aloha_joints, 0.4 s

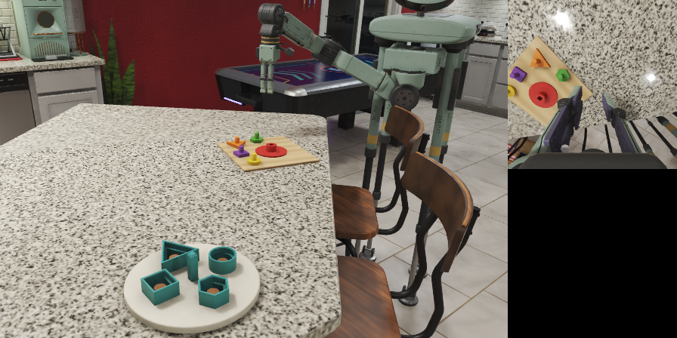R joints 74 115 -77 60 -73 113 -110, 668 -381 184, 0 0 -100, -98 -21 0, 34. Torso joints 619. Base. Camera 2041 371 514, -80 -47 -38, -51 86 2
[1.296, 2.005, -1.344, 1.047, -1.279, 1.966, -1.921, 0.28, 0.619, 0.000, 0.000, 0.000]

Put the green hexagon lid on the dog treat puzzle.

[1.257, 1.990, -1.364, 1.022, -1.295, 1.950, -1.919, 0.28, 0.619, 0.000, 0.000, 0.000]
